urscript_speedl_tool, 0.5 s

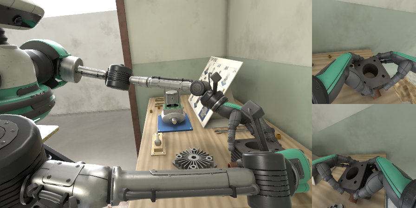R 235 277 362, 1 57 82, 100 -1 0, 96, tips 14 -10 123, 19 106 124, 4 100 126, -13 98 122, -27 97 106. L 237 271 417, 0 74 -68, -100 0 0, 96, tips 16 12 122, 23 -103 125, 4 -99 126, -12 -99 122, -28 -95 107. Base. Camera 347, -3 30 95, 100 9 0

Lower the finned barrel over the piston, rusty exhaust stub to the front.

speedl(in_tool([-0.018, -0.010, 0.000, 0.00, 0.00, 0.00]), a=5) # right
rq_move(34) # right
set_thumb([0.000, 0.000, 0.000]) # right
set_index([0.000, 0.000, 0.000]) # right
set_middle([0.000, 0.000, 0.000]) # right
set_ring([0.000, 0.000, 0.000]) # right
set_little([0.000, 0.000, 0.000]) # right
speedl(in_tool([0.004, 0.010, 0.012, 0.00, 0.00, 0.00]), a=5) # left
rq_move(35) # left
set_thumb([0.000, -0.013, -0.002]) # left
set_index([-0.001, 0.006, 0.000]) # left
set_middle([0.000, 0.004, -0.002]) # left
set_ring([0.000, 0.000, 0.000]) # left
set_little([0.000, 0.000, 0.000]) # left
set_base([0.000, 0.000, 0.000])
